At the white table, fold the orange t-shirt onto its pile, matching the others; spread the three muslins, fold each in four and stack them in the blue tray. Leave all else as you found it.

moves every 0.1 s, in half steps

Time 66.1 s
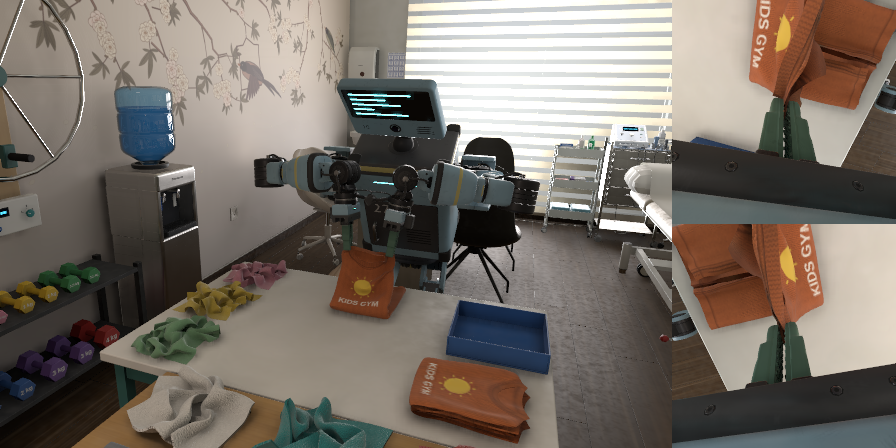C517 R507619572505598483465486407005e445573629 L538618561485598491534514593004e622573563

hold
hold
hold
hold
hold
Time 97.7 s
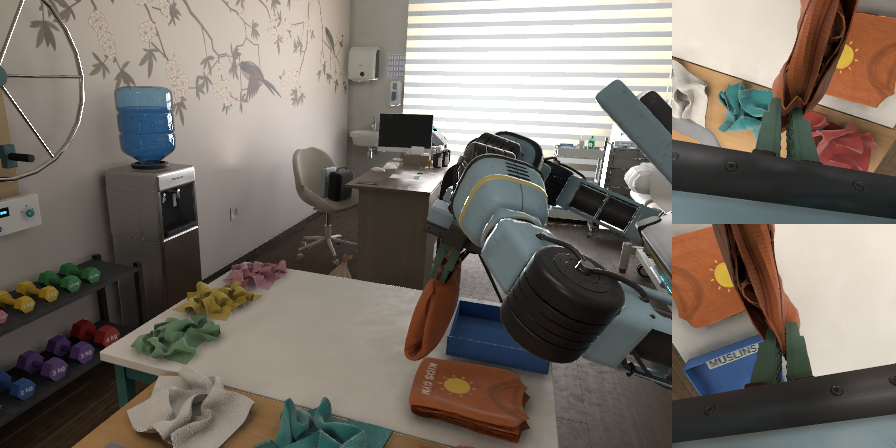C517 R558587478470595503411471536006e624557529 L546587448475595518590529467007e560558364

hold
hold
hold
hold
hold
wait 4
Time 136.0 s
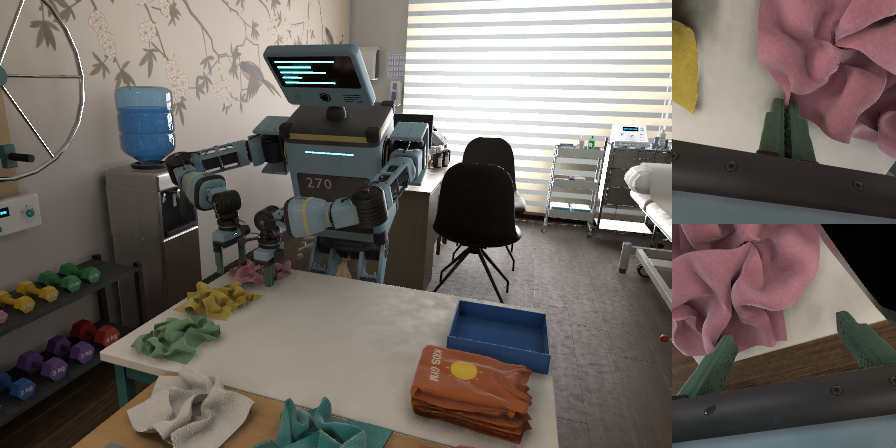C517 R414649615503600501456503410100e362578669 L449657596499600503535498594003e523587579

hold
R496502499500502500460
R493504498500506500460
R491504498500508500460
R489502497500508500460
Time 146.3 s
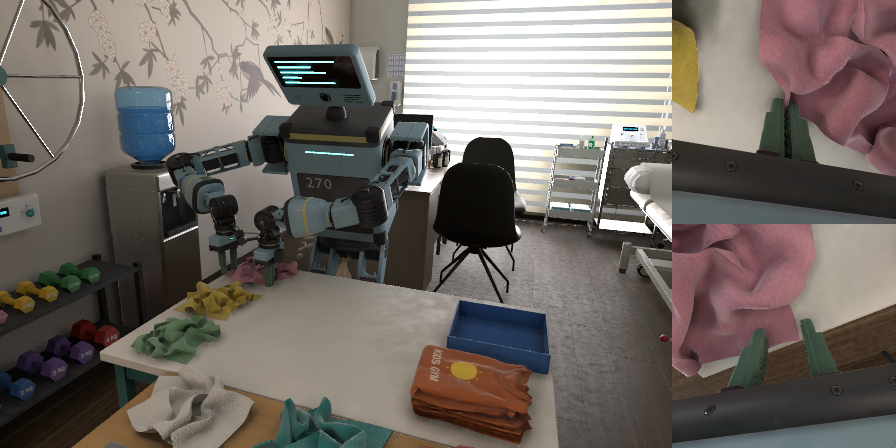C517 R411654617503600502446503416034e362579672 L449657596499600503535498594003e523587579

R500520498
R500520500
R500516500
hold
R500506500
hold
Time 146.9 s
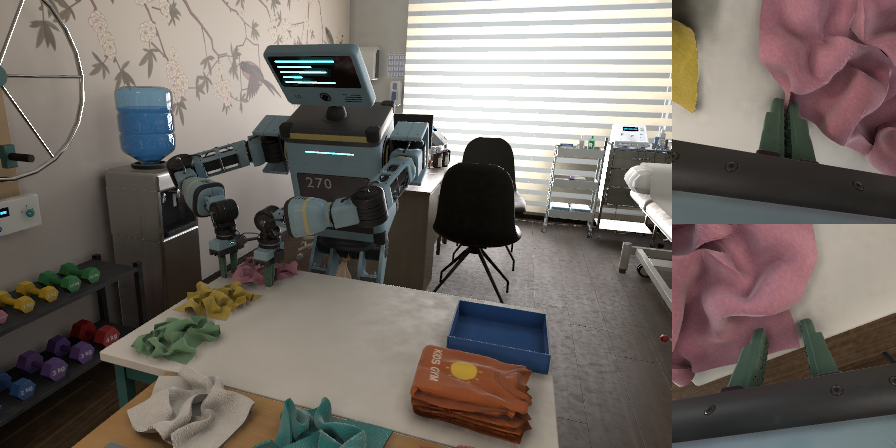C517 R412657617503600502446503416034e363581671 L449657596499600503535498594003e523587579

hold
R503506505498502500488
R504506509
R504506507500500500500
hold
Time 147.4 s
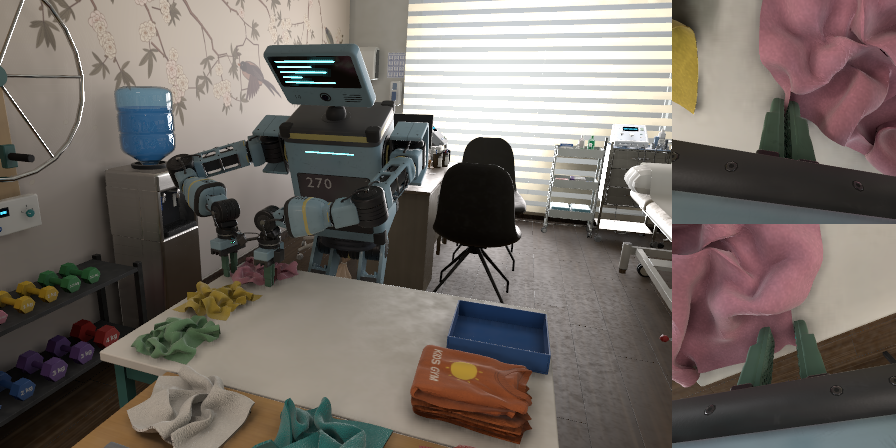C517 R412657618502600501446502416022e362581672 L449657596499600503535498594003e523587579

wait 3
R501508506500500500490
R504508507
R501508506
hold
hold
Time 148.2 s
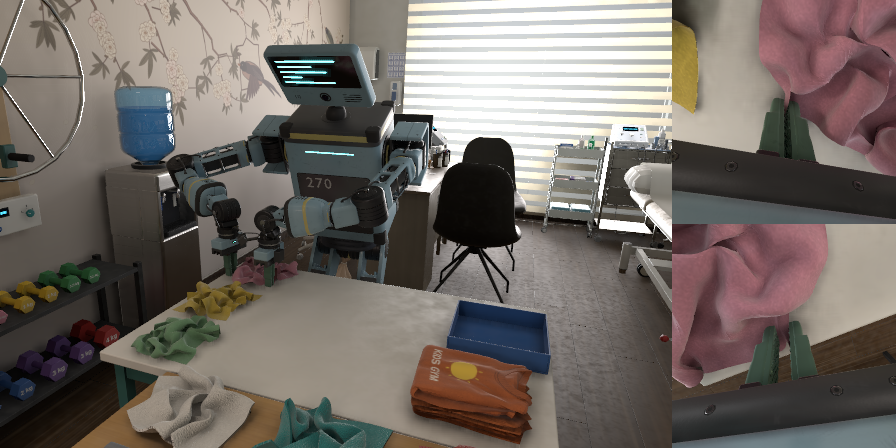C517 R413657618502600501446502416012e362581672 L449657596499600503535498594003e523587579

hold
hold
R501508504502500500494
R502508508502500500494
hold
R501508504500500498495
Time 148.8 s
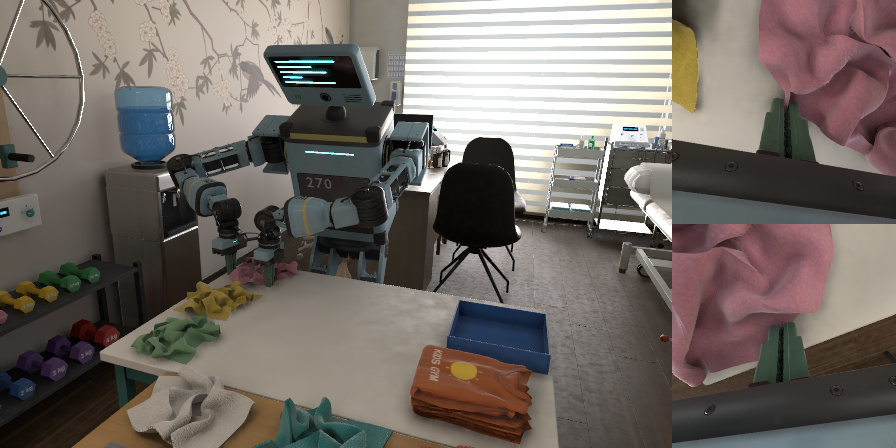C517 R413657619503600501446502416002e362581672 L449657596499600503535498594003e523587579

hold
hold
hold
hold
R498492500500498500500 L502490501
R498476500500496500500 L505472503498500500500
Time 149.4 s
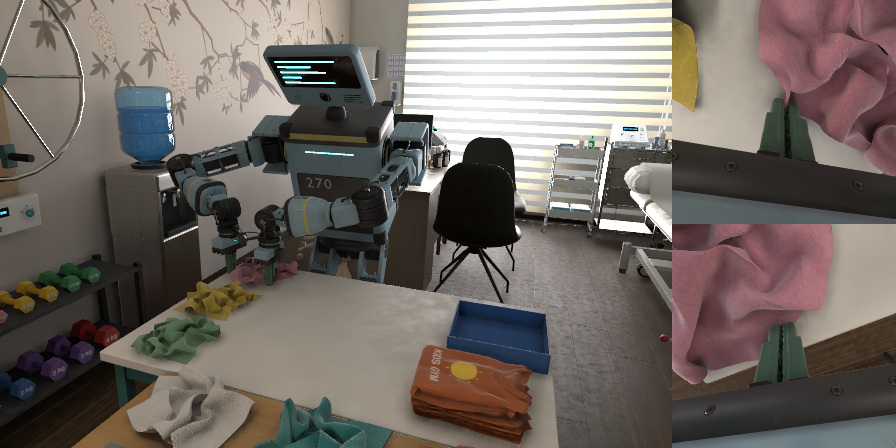C517 R413656619503600501447502415002e362581673 L449655597499600503535498594003e524587579

R499460496498496500500 L506456500498500500495
R499452496499496502500 L509450502498500500500
R499448494500494502500 L511446501e509466485
R499446494500492500500 L513444501498500500500e511462485
R500442494498492500500 L514440499498500500500
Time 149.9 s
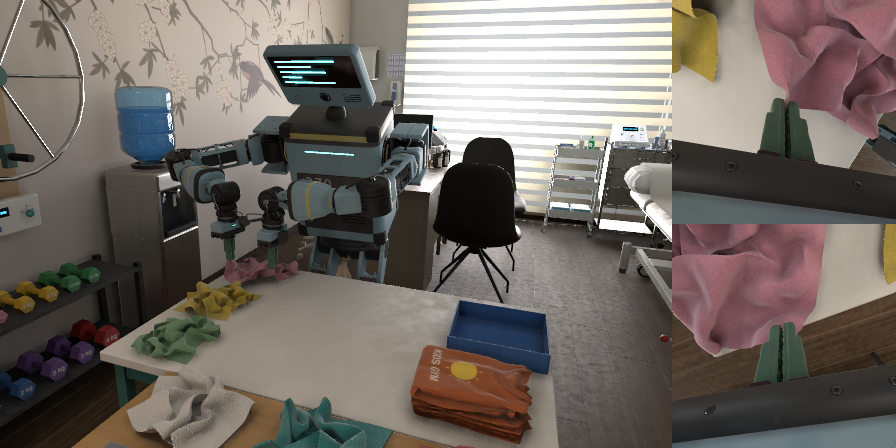C517 R413642618502600500451501413002e361575673 L452641597498600500535500594002e526579575

R502438493496494501500 L519436495496500501500
R506434490497494503500 L525434492496500501500
R509432487497492503500 L530434488496500501500
R517430485496492501500e502472477 L538432486496500501500
R520428483494492501500e503468472 L544430485496500501500
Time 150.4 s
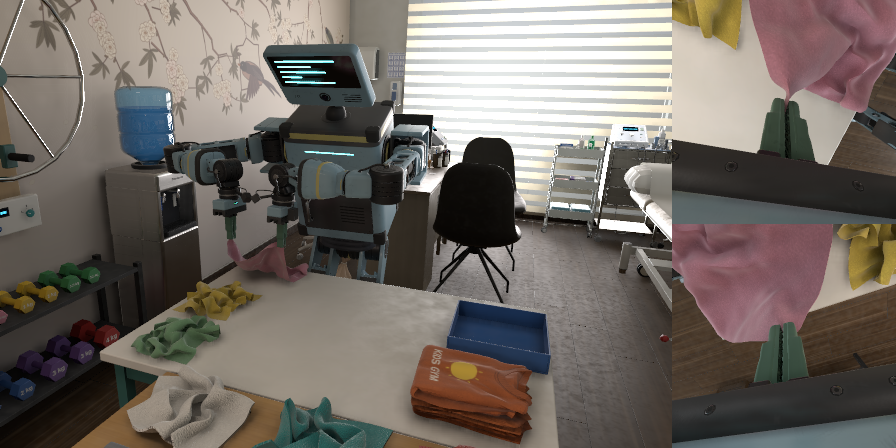C517 R416623614501600495457496410001e361569671 L460622594496600496535505594002e534569570

R524426482495492503500 L547430482496500501500
R526426481497492503500 L549430481496500501500
R528428481496492501500 L551430481496500501500e548454488
R530430480496492501500 L550432479494500501500
R531430482495494503500 L548434480494500501500
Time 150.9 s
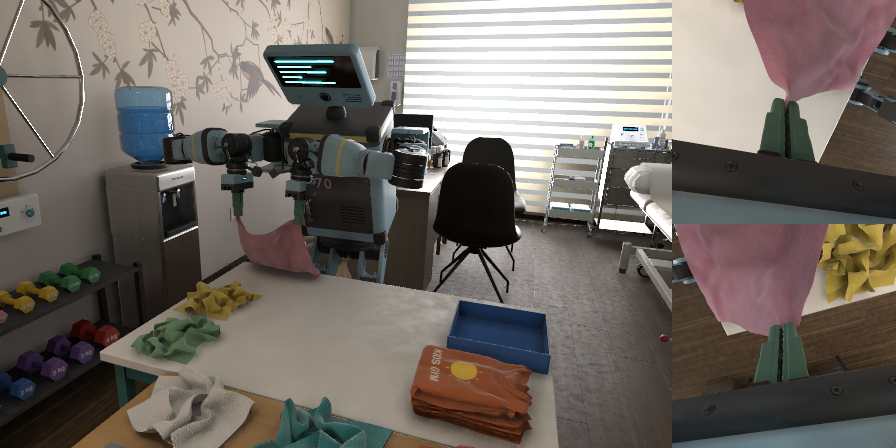C517 R423603609499600491464491407001e363561660 L474603589494599492534510593002e547557567

R529432482495496503500 L547434480494500500500
R528436481495498503500 L545436481494500500500
R530440480497500503500 L545440481
R532442480497500503500 L544442479496500499500e546458503
R532446482495500503500e524460463 L542444479494500501500e550442510
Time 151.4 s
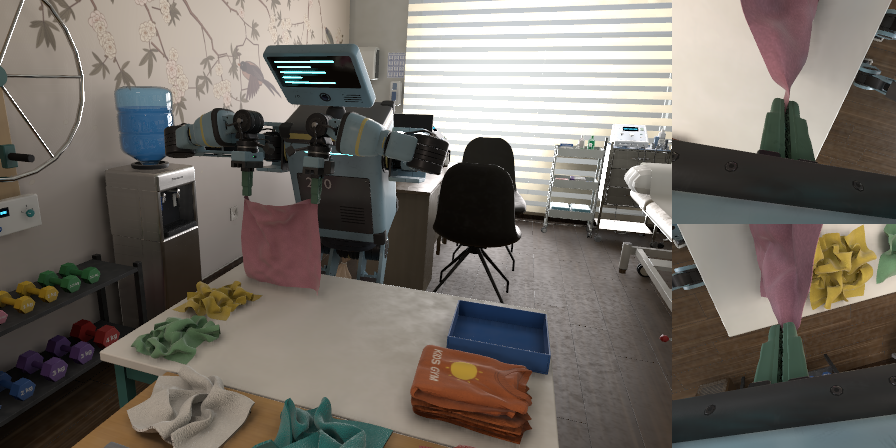C517 R432586603496599486466486407001e369552648 L486586583494599487534515593002e560547566

R531450484e524454471 L538448480494498501500e546448511
R531452484496500501500e527444477 L534452481496500501500
R529458484496500501500e524450482 L532458482496500499500
R527462485497500503500 L533462483496500499500
R523468486497500503500e523464484 L529466484496500501500e534472512
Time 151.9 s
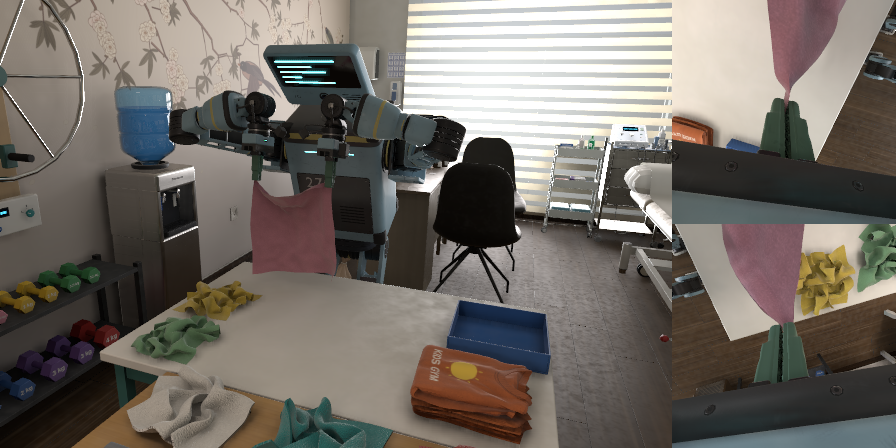C517 R439573599494598483466482408001e376539642 L495573578493598483534519592002e571538569

R520474489e519462493 L524474488496500501500e532468513
R513482493498500500500e510474499 L513482493e517476510
hold
hold
hold
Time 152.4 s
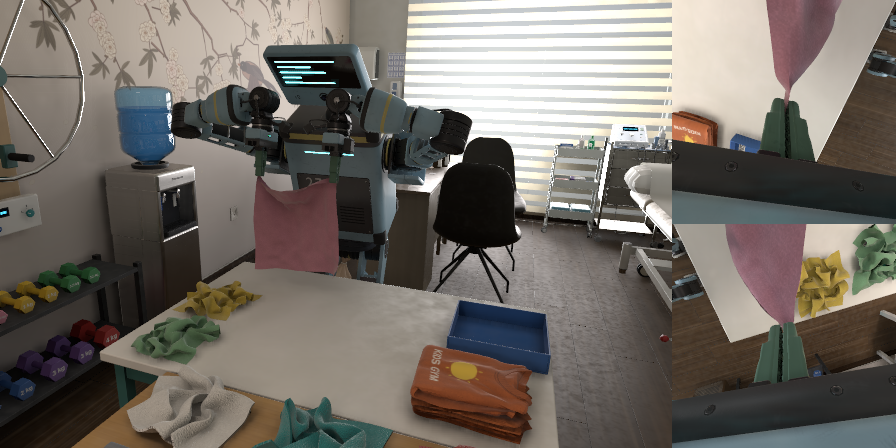C517 R441571597493598482466481408001e379534641 L498571577493598481534520592002e575533571

hold
hold
hold
hold
hold
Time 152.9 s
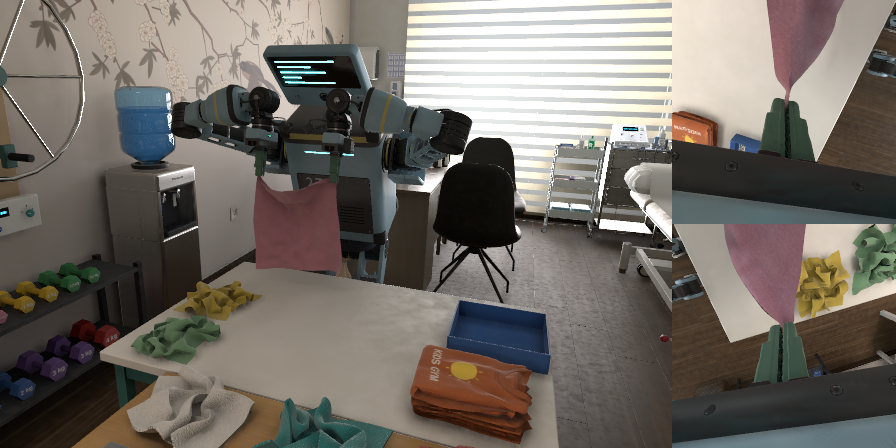C517 R441571597493598482466481408001e379534641 L498571577493598481534520592002e575533571

hold
hold
hold
hold
hold
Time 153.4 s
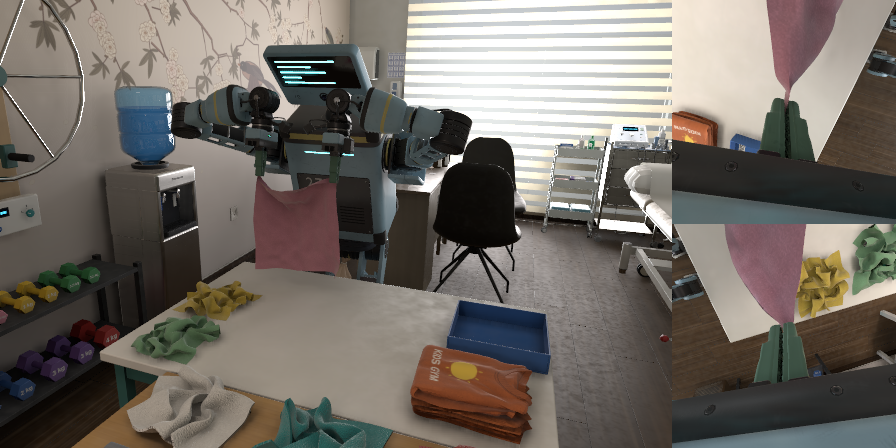C517 R441571597493598482466481408001e379534641 L498571577493598481534520592002e575533571

hold
hold
hold
hold
hold
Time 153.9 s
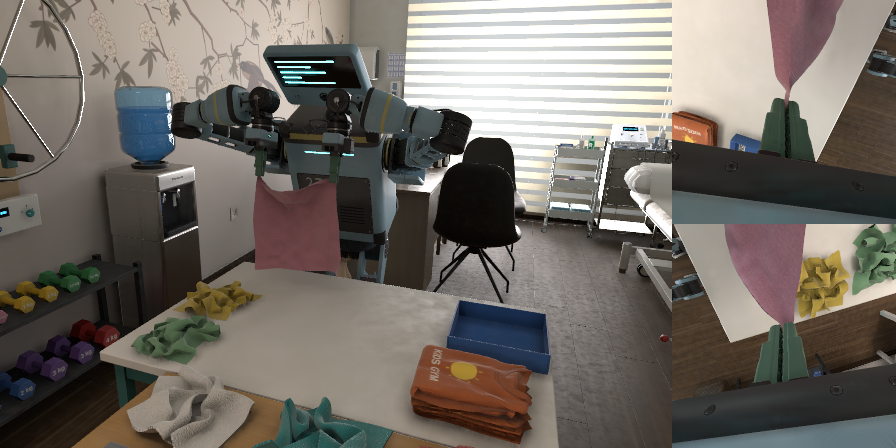C517 R441571597493598482466481408001e379534641 L498571577493598481534520592002e575533571

hold
hold
hold
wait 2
B499504500
B498510499
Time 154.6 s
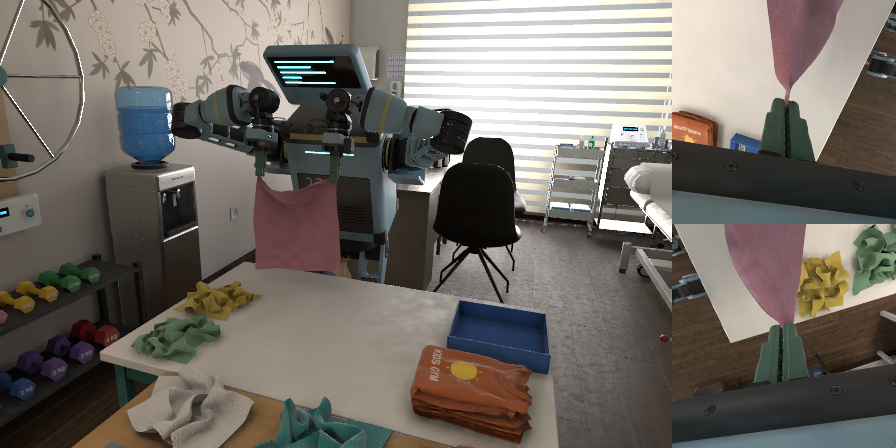C517 R442571597493598482466481408001e379534641 L498571577493598481534520592002e576533571

B497517498
B495523497
B494528497
R502500501 B493531496
B493533496
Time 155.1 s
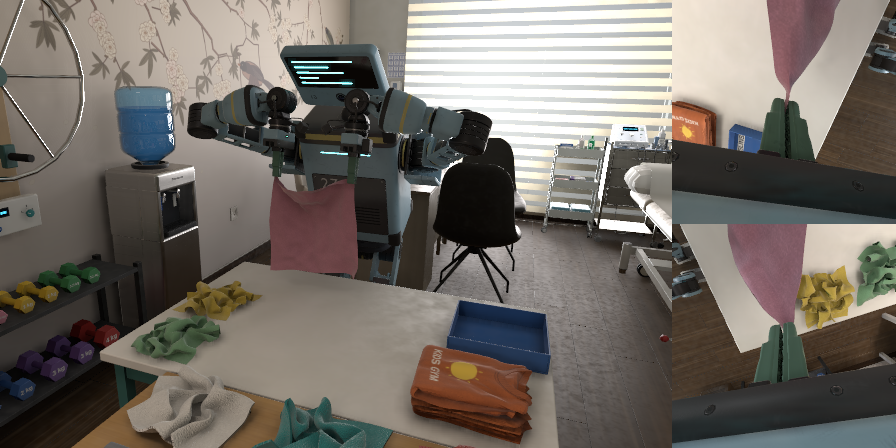C517 R456571597493598482465481409001e392534640 L512571575493598481535520591002e587533569

B493534496
B494533496
B494531496
B494527497
B495522498
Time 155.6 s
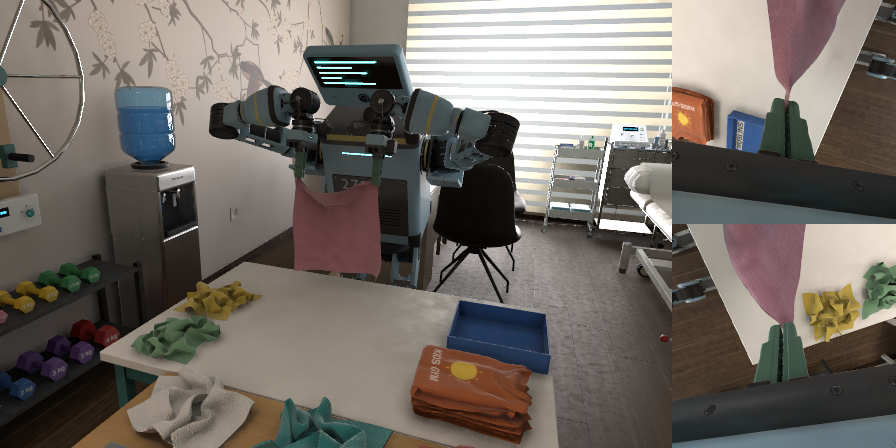C517 R472571595492598482463481409001e409534640 L528571573492598481536520591002e603534565

B497517498
B498511498
hold
hold
hold
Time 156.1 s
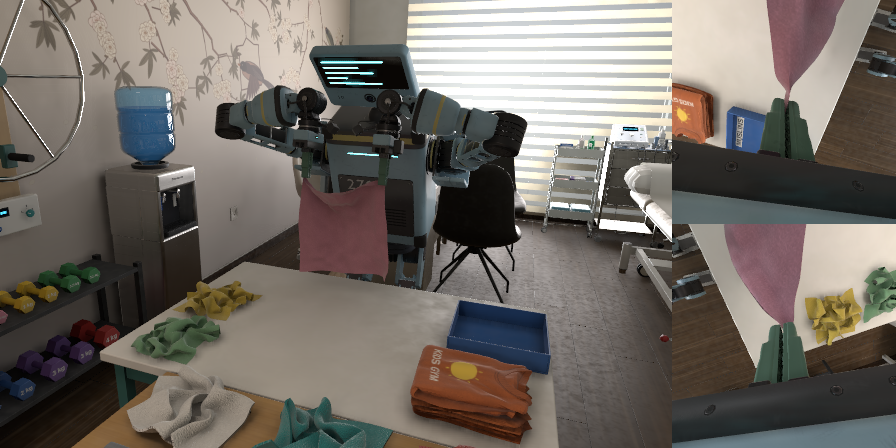C517 R475571595493598482463481409001e414534639 L531571572492598481537520591002e608534564

B500501500
hold
R500500492 L502500491
R492500477498500500500 L494500477498500500500
R482502463494500501500 L487502464496500501500
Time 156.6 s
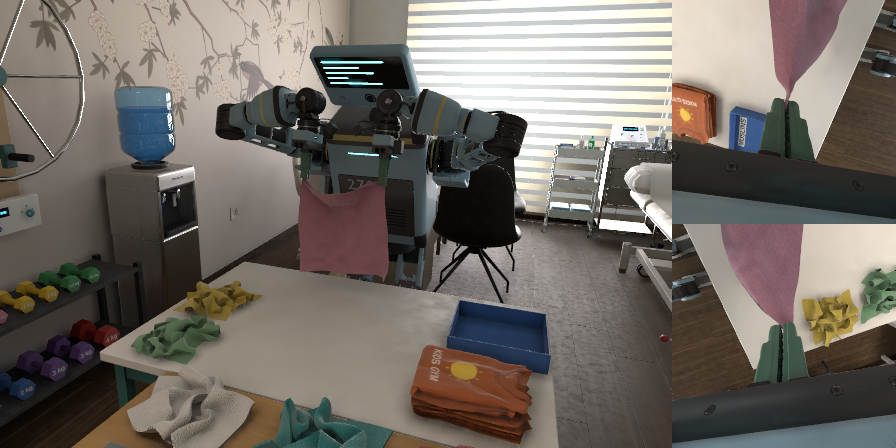C517 R474571591492598481463480409001e414534639 L530571569492598481537521591002e608534564

R480502453495498503500 L486502452494498501500
R481500447495498503500 L486502446493498504500
R480500439492500502500 L485500440493500504500
R475502434490500502500 L481500435491500504500
R472502431491498504500e507502488 L480500429491498504500e489504499
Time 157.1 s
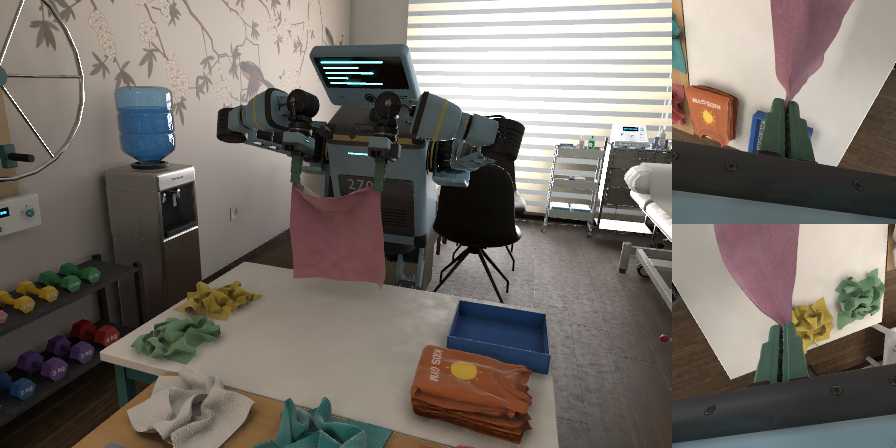C517 R468571575490596475464473410001e416537636 L526571553490596474535528589002e607537563

R472502429491498504500e511500487 L479502427490498502500e489500499
R473500426488500503500 L481502424490500502500
R473500424488500503500 L479500425491500504500
R473502424491498504500 L479500425491498504500
R474502428491498504500 L479502427491498504500
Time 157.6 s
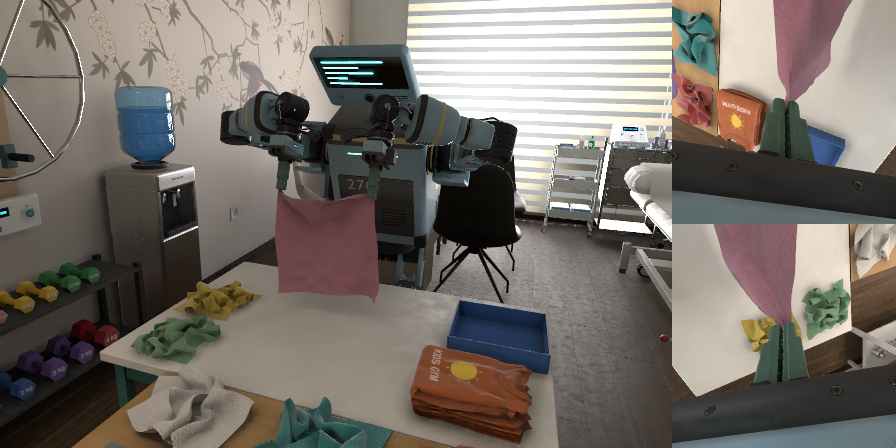C517 R461572555487594467467465412001e420538631 L521571532488594467533535587002e602538562

R475502432490500502500 L481502433491500504500
R476500436490500502500 L482500438491500504500
R478500444492498502500e516498483 L483500442492498502500e482498502
R481500451492498502500 L485500448492498502500
R485500456492500502500 L487498456
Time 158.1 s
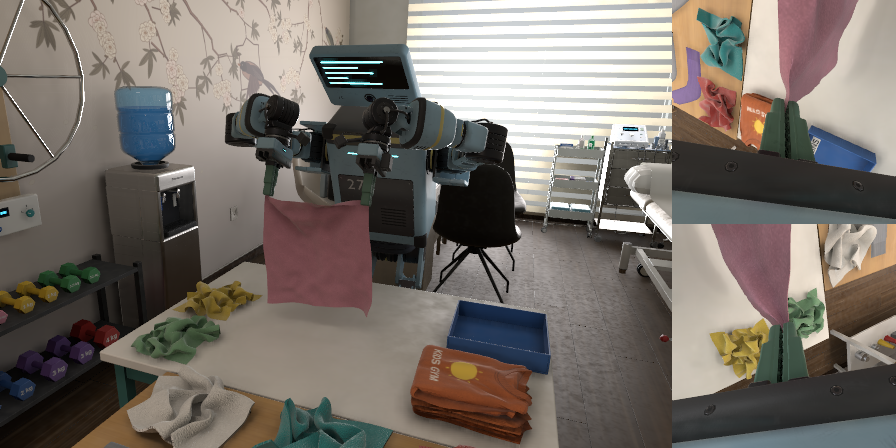C517 R454572539486591461468458415001e425539626 L516572516486591460532542585002e596539561

R490502468 L492502469497500503500
R494500485
L500498498498500500500
hold
hold
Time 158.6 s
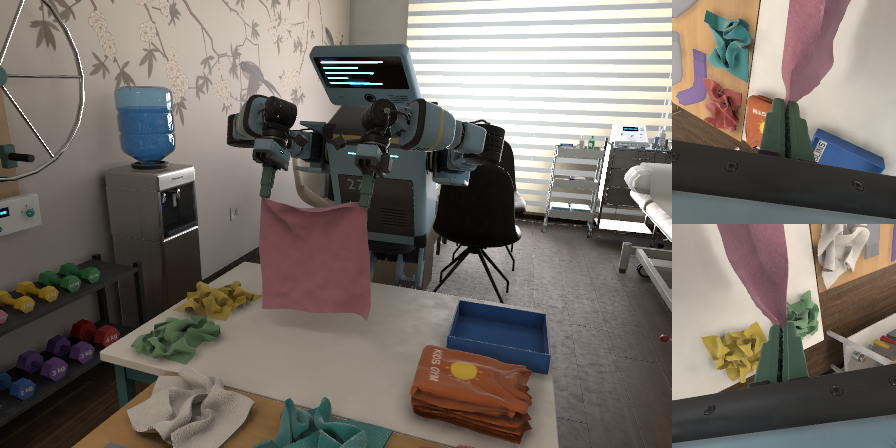C517 R453572536485590460468457416001e427540624 L516572513485590459531544584002e595539561

L500502500
hold
L500502500
hold
hold
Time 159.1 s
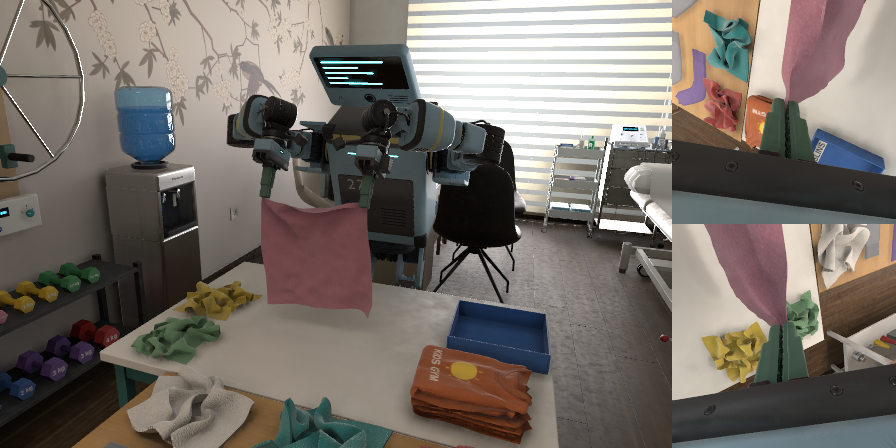C517 R453572536485590460468457416001e426540624 L516572513485590459531544584002e595540561

hold
hold
hold
hold
hold
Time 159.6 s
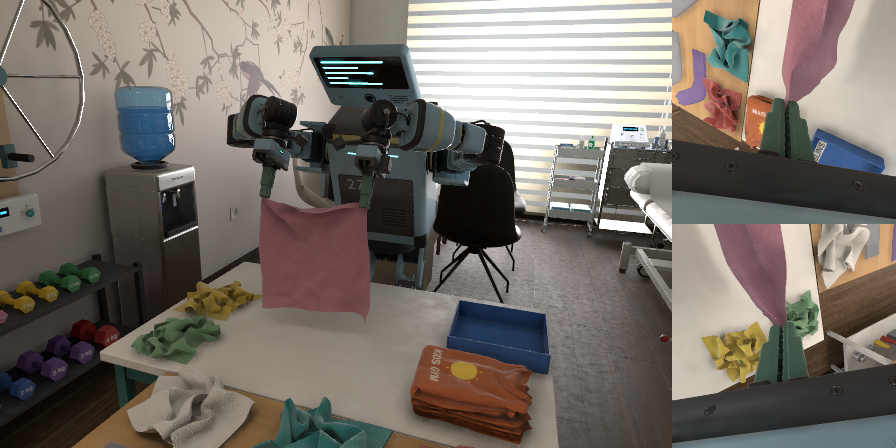C517 R453572536485590460468457416001e426540624 L516572513485590459531544584002e595540561

hold
hold
hold
hold
hold
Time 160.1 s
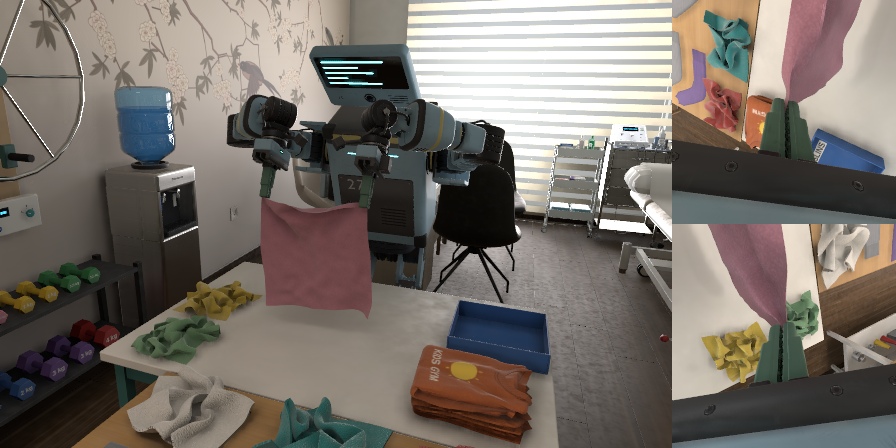C517 R453572536485590460468457416001e426540624 L516572513485590459531544584002e595540561

hold
hold
hold
hold
hold
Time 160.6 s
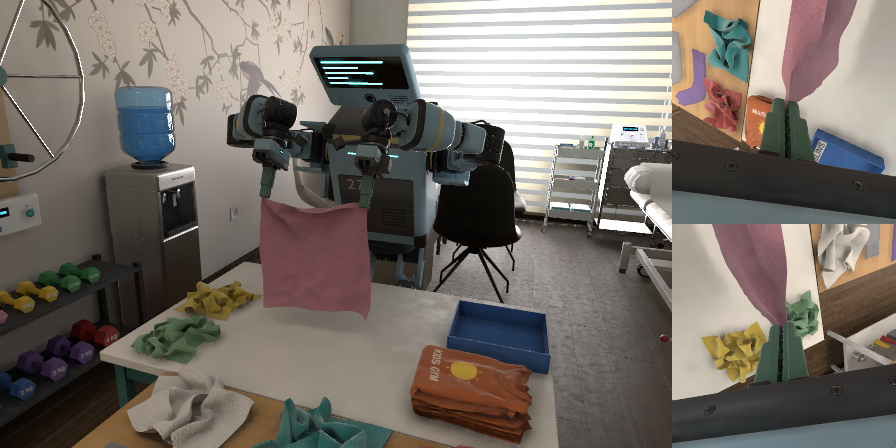C517 R453572536485590460468457416001e426540624 L516572513485590459531544584002e595540561

hold
hold
hold
hold
hold
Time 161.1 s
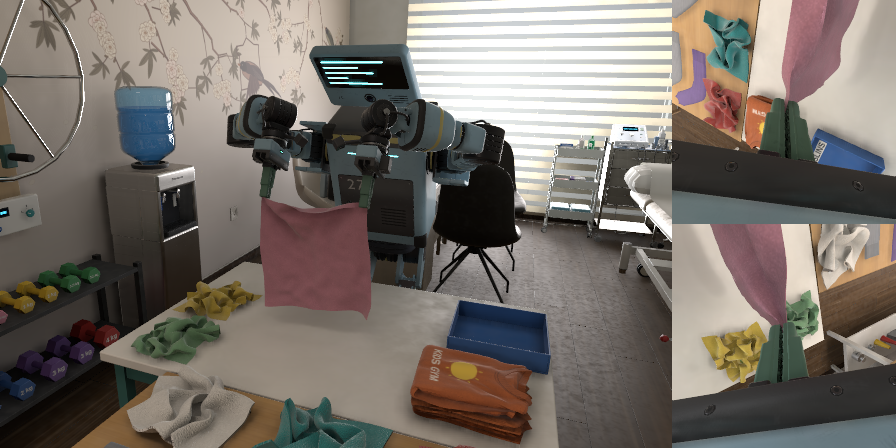C517 R453572536485590460468457416001e426540624 L516572513485590459531544584002e595540561

hold
hold
hold
hold
hold
hold
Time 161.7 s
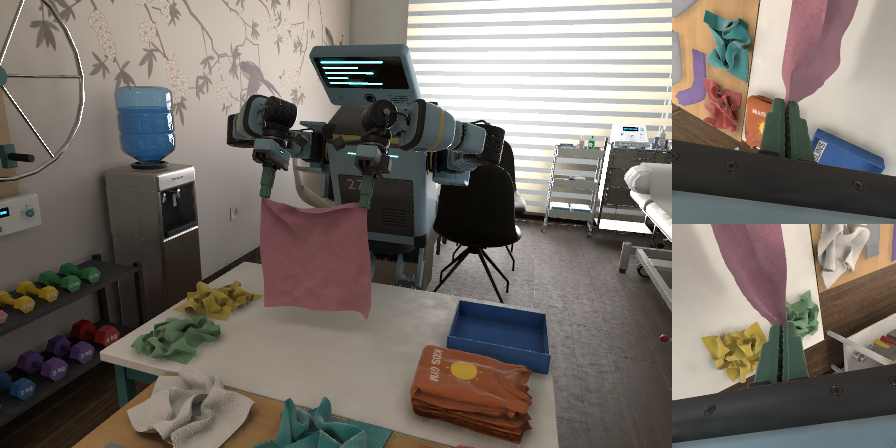C517 R453572536485590460468457416001e426540624 L516572513485590459531544584002e595540561

hold
hold
hold
R494514493 L498514490
R488528484499500502500 L497528480
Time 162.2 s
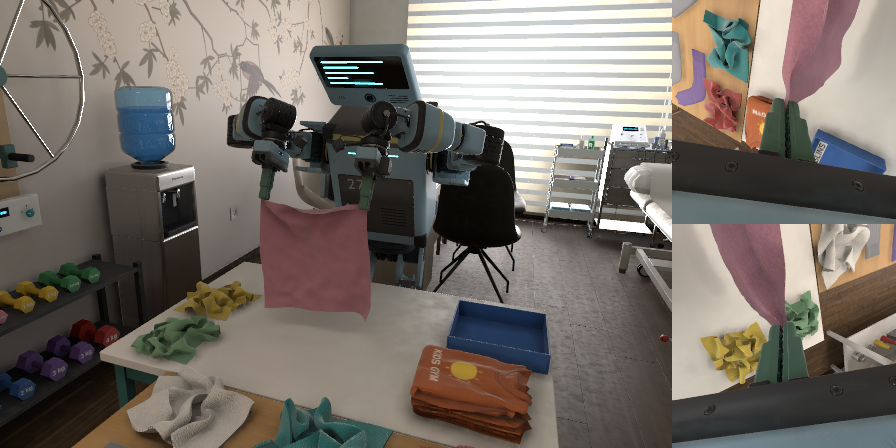C517 R452574535485590460468457416001e426541624 L516574512485590459531543584002e594540561

R487538481 L498538476
R490538484 L499538480
R491538490 L500538485
R493536498498498500500 L500538494
R500538506 L503538505
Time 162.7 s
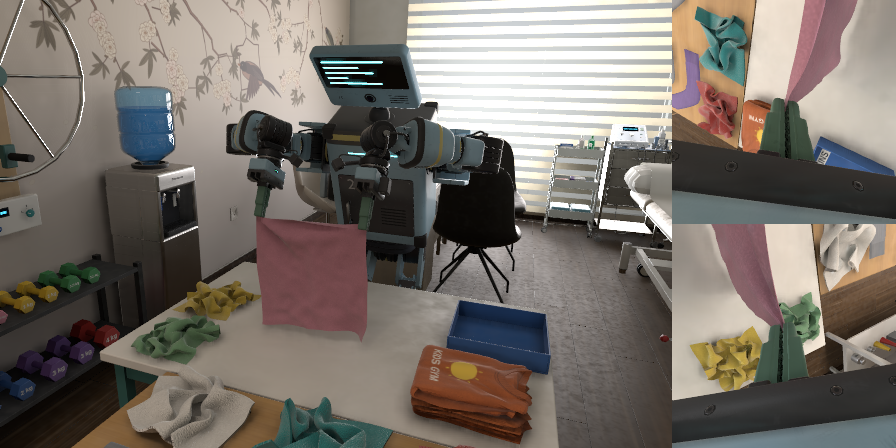C517 R450584533485590458469456416001e426546623 L515585508485590459531544584002e594546560

R504536516500500500500 L506536515
R510536532e480510517 L514536532e528508497
R518534545e475504523 L519536545
R520534555 L522534554
R521538561 L523538558
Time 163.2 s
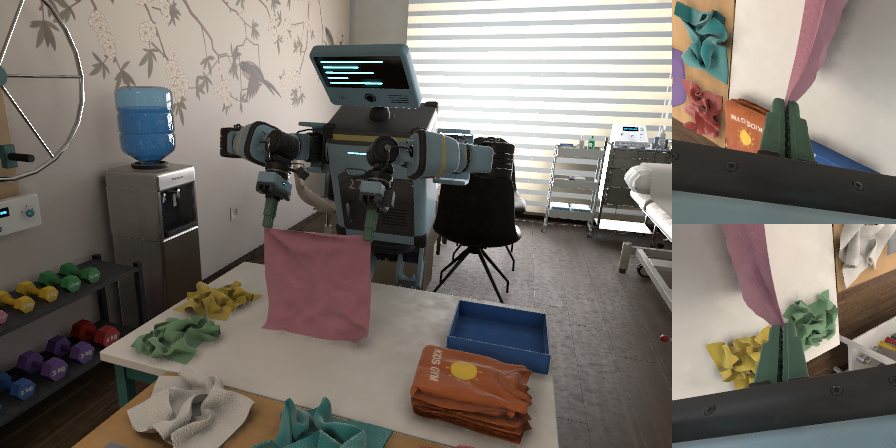C517 R454594544485590458469456416001e420549628 L520594519485590459531544584002e602549560

R520542557 L522542556
R517542551 L519542553
R517542551 L519544551
R519544553 L521546552
R519544553 L521544552
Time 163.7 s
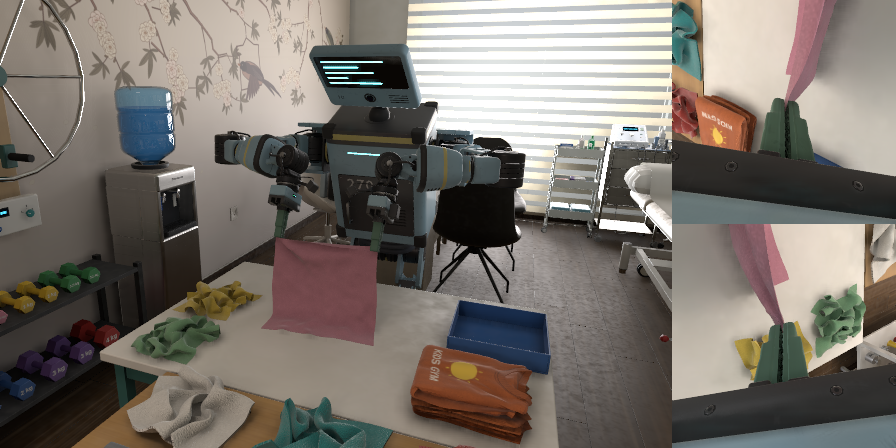C517 R460606559485590459469456416001e414555634 L525606534485590459531544584002e610555560

R519546553 L521546552
R519546553e487516514 L521546552e519516503
R520548555e489516513 L520548555e515516502
R519546553e491520513 L519546553e513520501
R519546553e492524510 L521546552e511524503
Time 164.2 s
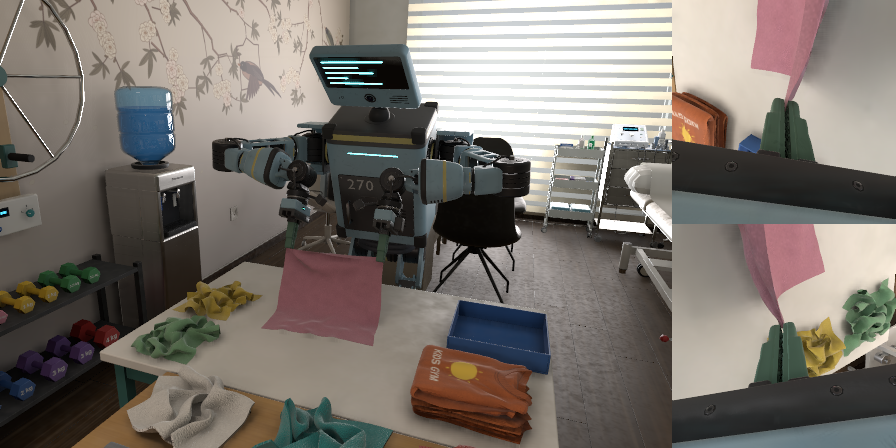C517 R465619573485590459469456416001e410561637 L531619549485590459531544584002e615560561

R519548553e494526510 L521548552e509526502
R519548551e496526507 L519546551e507526502
R517548549 L519548549e505528503
R517544549 L518546547e503528503
R518544547 L520546547e503530503
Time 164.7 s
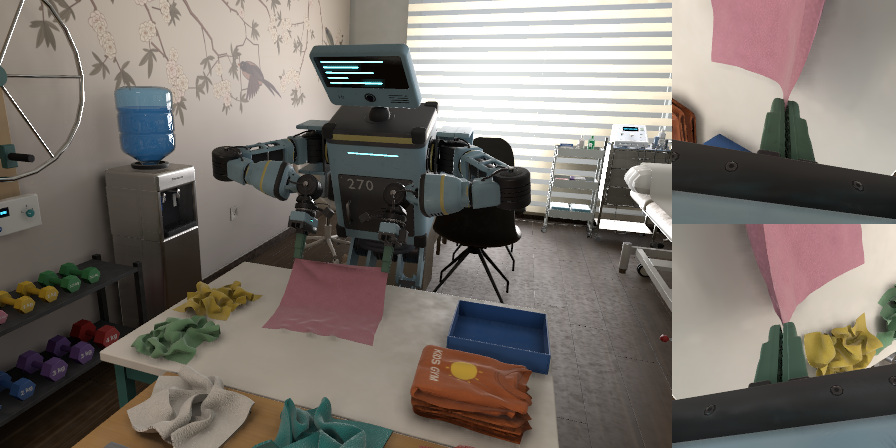C517 R470631588485590459469456415001e410568640 L536632563485590459531544584002e616568562

R518544545 L519544545e501530504
R517542543 L517542543
R515540542 L515540542
R514540540 L516540539
R514538538 L515538535
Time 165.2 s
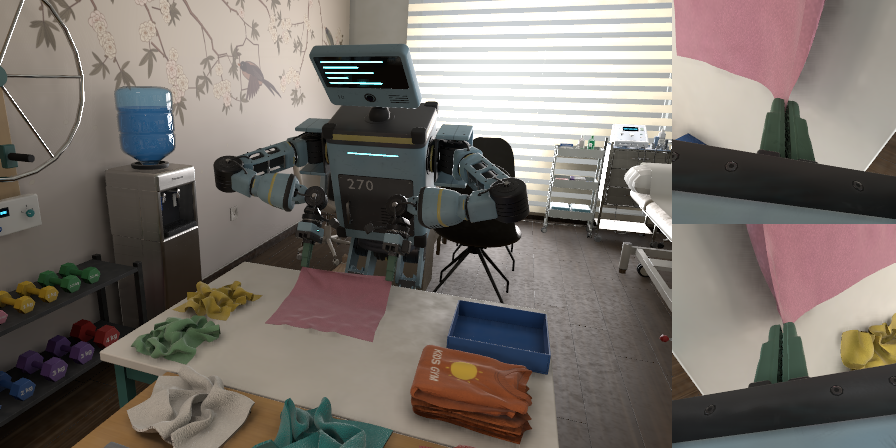C517 R475643599485590459470456415001e411577640 L540643574485590459531543584002e616577563

R512538532 L513536534
R512536530500502500500 L512536530
R509534527 L511534526
R508532525 L510532524
R507530521 L507530521
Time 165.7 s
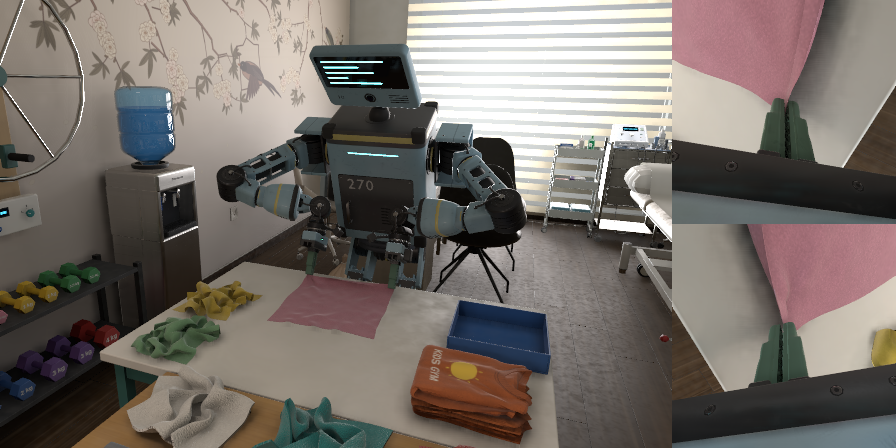C517 R478652607485590459469456416001e412585641 L543652582485590459531543584002e615585565

R506526517 L506526517e495514503
R502516510 L504516509e496506501
hold
R500500500500500500500
hold
R500500502500500500520 L502498500500500500520
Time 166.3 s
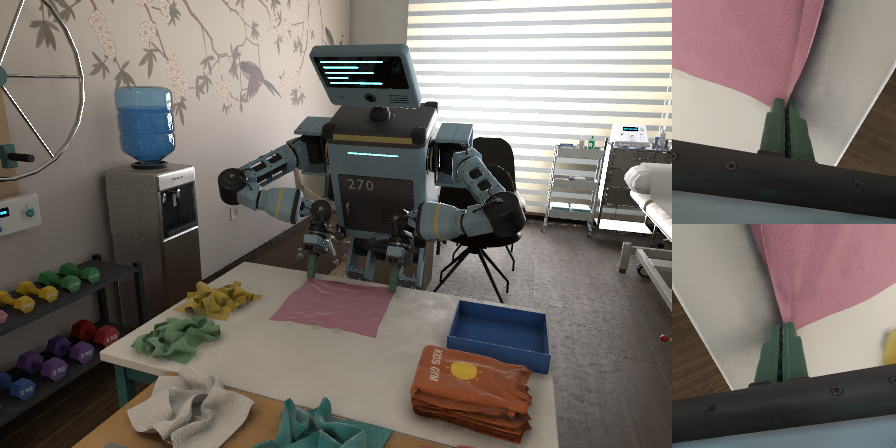C517 R478655608485590459469456416001e413588642 L543655584485590459531543584002e615587565

R501498504 L503498503
R501496506 L501496506
hold
R500500502
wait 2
L500500502
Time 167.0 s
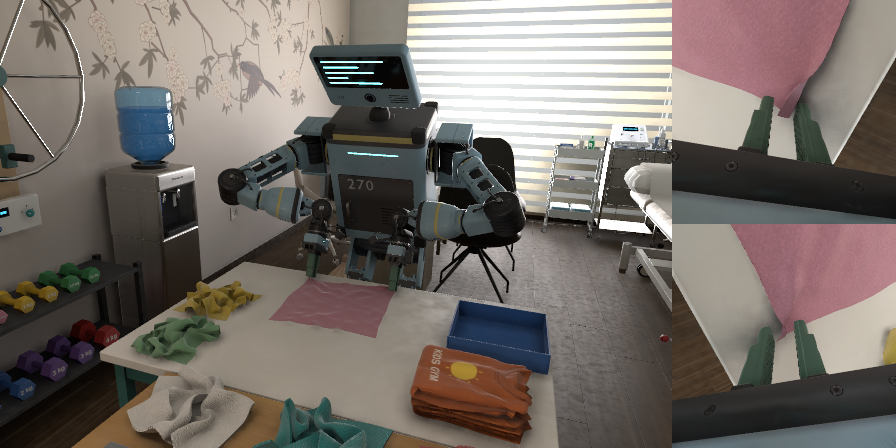C517 R478654609485590459469456416021e413588642 L544654585485590459531543584022e615587565

hold
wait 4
L500498500
hold
hold
hold
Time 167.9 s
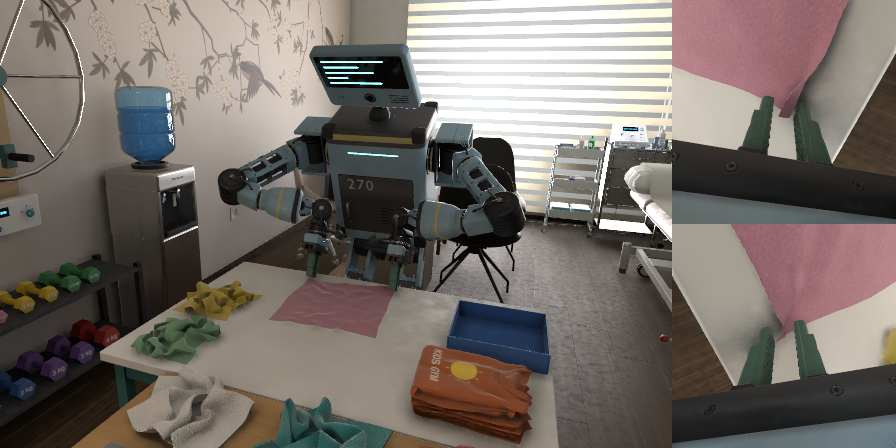C517 R479654609485590459469456416021e413588642 L544654585485590459532543584022e615587565

R502500508504500499500e499494494 L502500508504500499500
R506502515509500496500 L506502515509500496500
R509502518513500495500 L509504518513500495500
R507502519515500494500 L507502519515500494500
R507502521519498493500 L507502521519500493500
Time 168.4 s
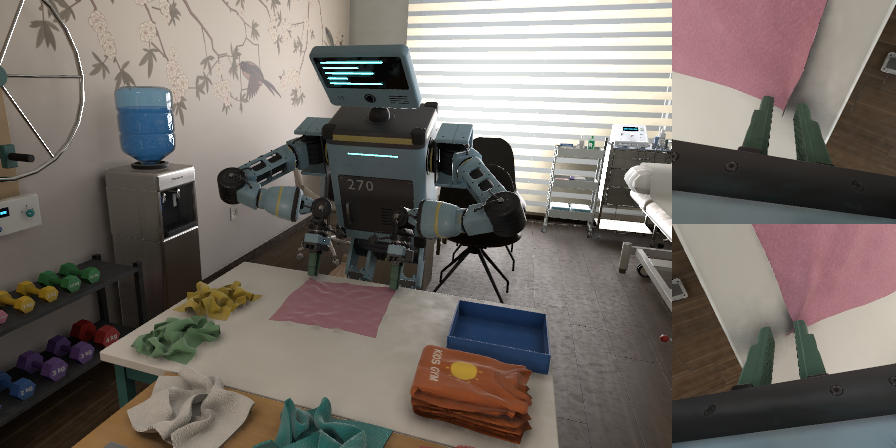C517 R480655613488594467468465412021e413587642 L545655589488594468533534588022e615587565

R507500521519500493500 L507500519521500493500
R507494519519500493500 L509494518519500493500
R506484515517500494500 L506486517517500494500
R502466510515500494500 L504466509515500494500
R498448500515500494500 L502446500513500495500e503456489
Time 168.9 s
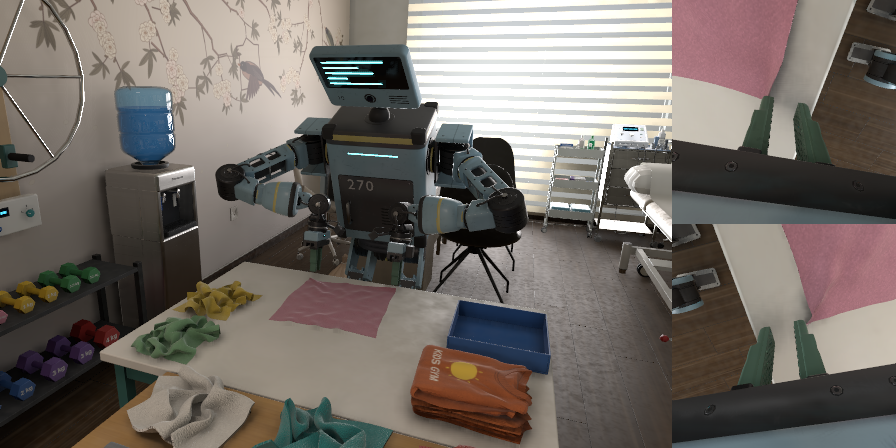C517 R482651618494598483466482408021e411583642 L547651593494599484534517592022e617583564

R488430478514498497500 L498430476513500495500
R481422455512498497500 L494422450511500495500
R473426443511500495500e491440498 L490426435511500495500
R469438436509500496500e495448497 L488438429509500496500
R471454435508500498500 L486454429508500498500
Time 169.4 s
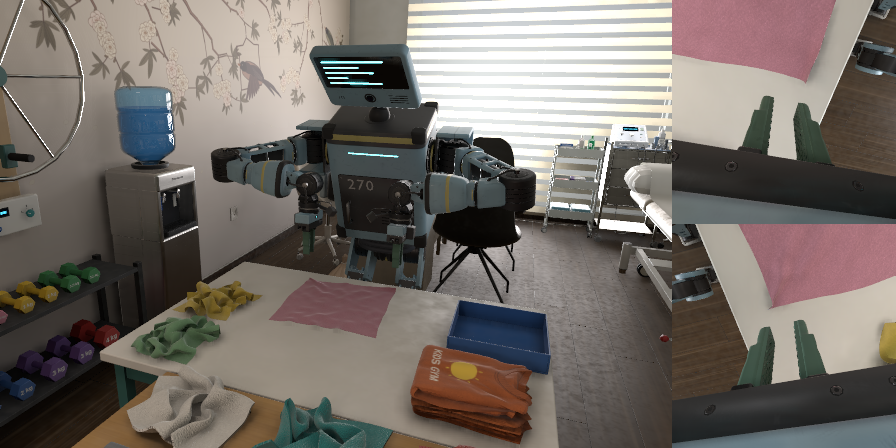C517 R476632606498600494466494406021e409568641 L545632580498600494535506594022e620568563

R474468437506500499500 L487468431506500499500
R474476438504500499500 L487478431506500499500
R475484440504500499500 L488484435503500497500
R476490446504500499500 L489490441501500498500
R481494455 L490494451502500500500
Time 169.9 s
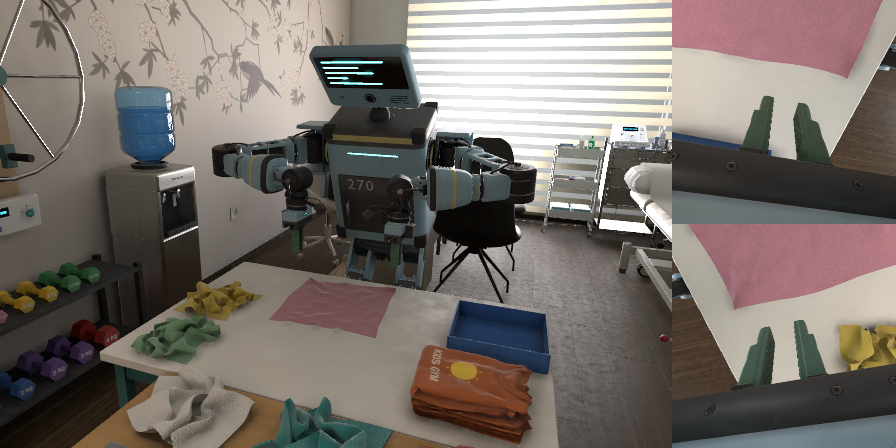C517 R469626589500600499466499406021e411565638 L542626562500600499535501594022e619565562

R487498474502500500500 L493496473
R496500491 L498498492
hold
R500500502498500500500
hold
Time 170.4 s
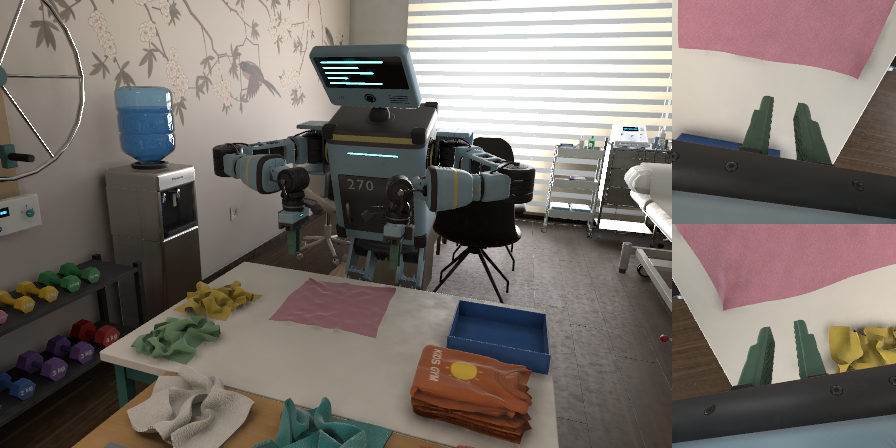C517 R468625586500600500466500406021e411565637 L541625558500600500535500594022e618565562

hold
R496508474500500500514 L491508480500500500514e487496497
R493516448 L479516458
R491522432501500498500 L472522445502500500500
R488524427501502498500e530508466 L471528441
